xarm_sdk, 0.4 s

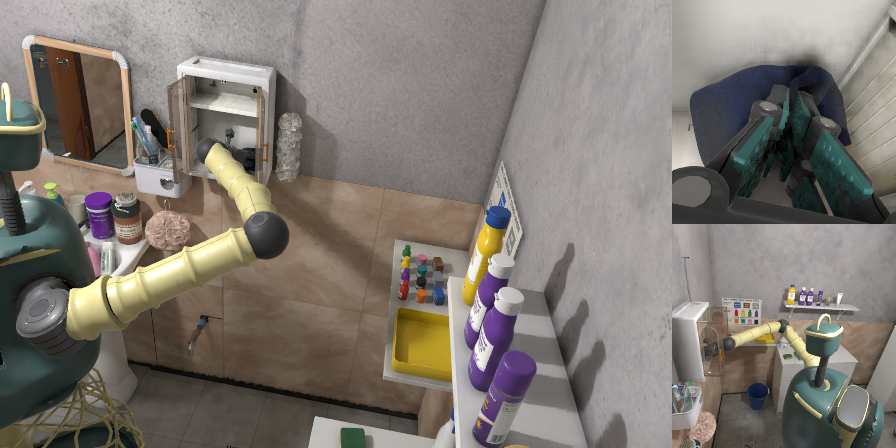R 782 214 1254, 79 41 -46, 46 -89 1, 5. Base. Camera 15 -1268 2110, 52 65 -55, 82 -57 11
arm.set_servo_cartesian([782.4, 213.7, 1254.2, 179.2, -62.4, 28.3])
arm.set_gripper_position(41)
base.move(0.0, 0.0, 0.0)

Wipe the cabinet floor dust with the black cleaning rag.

arm.set_servo_cartesian([741.0, 253.0, 1253.2, 179.7, -62.2, 46.4])
arm.set_gripper_position(32)
